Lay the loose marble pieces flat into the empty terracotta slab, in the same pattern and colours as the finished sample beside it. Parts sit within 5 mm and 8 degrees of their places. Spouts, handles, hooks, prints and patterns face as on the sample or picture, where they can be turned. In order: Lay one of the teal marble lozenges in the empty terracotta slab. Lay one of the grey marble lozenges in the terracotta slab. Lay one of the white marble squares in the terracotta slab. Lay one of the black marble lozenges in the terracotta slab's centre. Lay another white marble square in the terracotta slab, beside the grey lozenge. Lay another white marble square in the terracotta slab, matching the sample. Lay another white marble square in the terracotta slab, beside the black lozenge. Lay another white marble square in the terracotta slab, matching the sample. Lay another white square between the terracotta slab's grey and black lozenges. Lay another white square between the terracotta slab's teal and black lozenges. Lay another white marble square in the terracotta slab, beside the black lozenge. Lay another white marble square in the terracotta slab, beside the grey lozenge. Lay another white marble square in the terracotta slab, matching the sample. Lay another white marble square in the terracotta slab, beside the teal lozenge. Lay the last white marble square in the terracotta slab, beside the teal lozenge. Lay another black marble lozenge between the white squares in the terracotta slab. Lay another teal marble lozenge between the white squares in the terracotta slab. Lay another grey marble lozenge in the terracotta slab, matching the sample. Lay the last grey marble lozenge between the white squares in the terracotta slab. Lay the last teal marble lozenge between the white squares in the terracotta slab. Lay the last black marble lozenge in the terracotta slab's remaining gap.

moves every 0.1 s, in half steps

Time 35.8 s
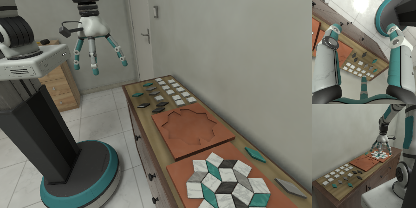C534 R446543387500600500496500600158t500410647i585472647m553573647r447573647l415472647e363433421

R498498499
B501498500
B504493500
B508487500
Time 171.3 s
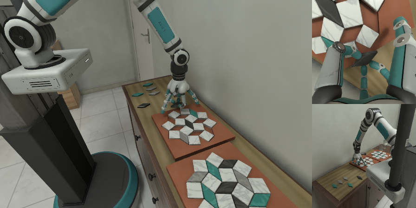C534 R523612408499600500466500594028t500476633i597468640m513518632r488517633l402468640e460469404

R585496412500500500500
R581502416499500502500
R571508426
R558510439
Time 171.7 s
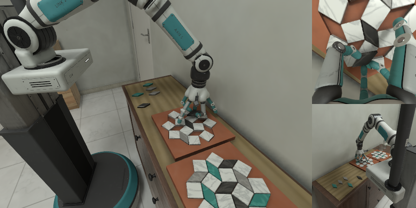C534 R540614390497600500466499594028t500476633i597469640m513518632r487517633l403469641e466480394

R541510456
R525510473
R511506489
R501502496
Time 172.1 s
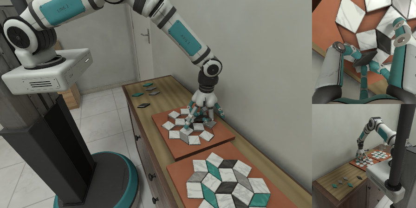C534 R545616385497600499466500594028t500476633i597469640m513518632r487517633l403469641e469487390

hold
hold
R498498499500506500500
R498502499501510498500i502499500r501498498l499499499
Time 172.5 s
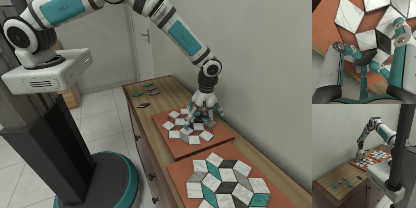C534 R545616385498600499468500595028t500476633i597469640m513518632r487517633l403469641e469487390

R498508499501508498500t500502499i503499499r501499499l498499498
R496512499i503499498m500498499l497499498
R498512499i502499498l496499498
R498508499i503499498l496499498
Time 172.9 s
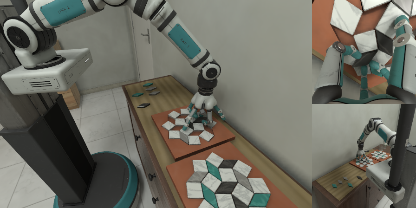C534 R545619385498600500471500596028t500476633i601467638m513517632r488518632l399467639e470489390

Ri503499498l497499498
Rm499499500
Ri501500499
hold
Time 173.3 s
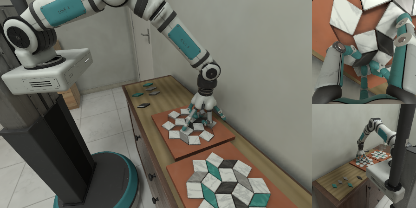C534 R545619385498600500471500596028t500476633i603467637m513517633r488518632l397466637e470489390

R498498499t500501499l499500499
R498500499m500500499r500499500l499500500
Rt500499500m501500500r500501500l500500501
Ri499500501m501501500
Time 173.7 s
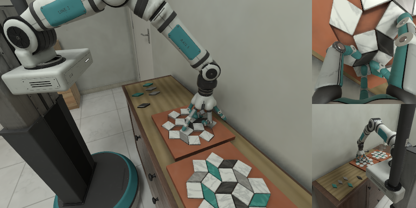C534 R545619385498600500471500596029t500476632i604466636m514517633r488518633l395466636e470489390

R498496499t500498500i499500501r499501500l501500501
R498490499t500498500m501502500r499502500l498499498
R498482499t500497500m502503500r498503500
R493478506t500497500i504499497m503505500r496504500l496499497
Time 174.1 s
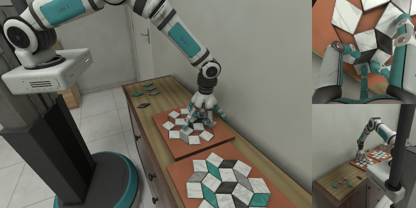C534 R545617385498600500471500596034t500473633i603466637m515520633r486520633l395466636e469488390

R488482515i507498495m502504500l494498495
R477488532500498500500i508498494l494498495
R466494551i505498495l496499496
R451498571500498500500i503499497l497499497
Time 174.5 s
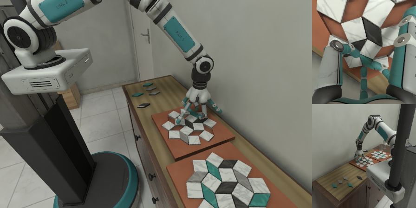C534 R539615395498600499470500595040t500472632i610464632m517523633r483523633l390464632e467482394

R444498586500498500500i502499498l497499497
R438498596500496500500i502499498l497499497
R434498601i503499497l496499496
R432498600500498500500
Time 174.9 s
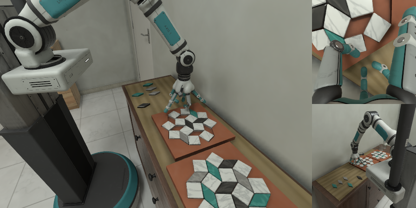C534 R526615417499600499468501595040t500472633i611464631m517523633r483523633l390464632e463475406

R432498598502498501500
R432498598502496501500l497499497
R432498600
R434498601503498499500
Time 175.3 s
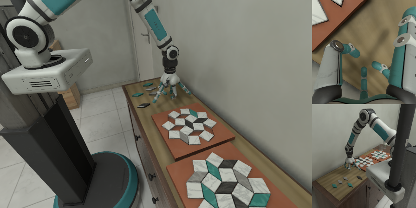C534 R511615440499600499466501594040t500472633i611464631m517523633r483523633l390464631e457470419

R434498599503496499500l496499497
R434498599
R432498600500498500500l498499498
R432498600500496500500
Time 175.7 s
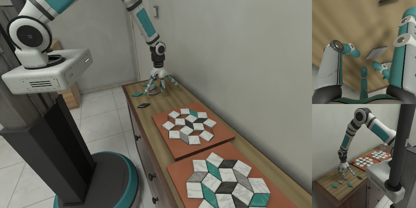C534 R496615463500600499464501593040t500472633i611464631m517523633r483523633l386463628e449467432

R434500599502496501500
R435504597
R436508593502498501500
R445510582502496501500
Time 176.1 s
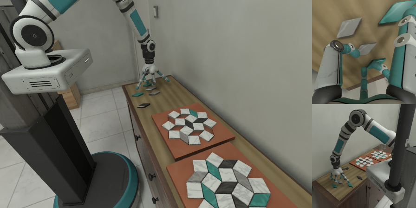C534 R483617485500600499461501592040t500472633i611464631m517523633r483523633l387463629e442469445

R455514566
R468518545502498501500
R479518528
R489510511
